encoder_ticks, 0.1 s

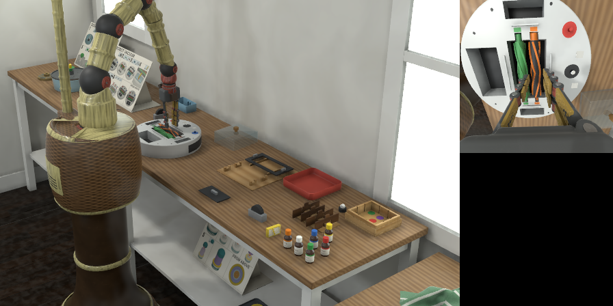R joints -26 30 27 101 -1 21 113, 500 232 113, 1 0 -100, 100 6 1, 33. Torso joints 411. Base. Camera -974 -2539 1400, 50 76 -42, 84 -55 0
1749,2394,2350,3200,2042,2288,3336,33,411,0,0,2048

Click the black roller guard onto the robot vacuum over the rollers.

1778,2372,2342,3210,2043,2309,3311,73,411,0,0,2048
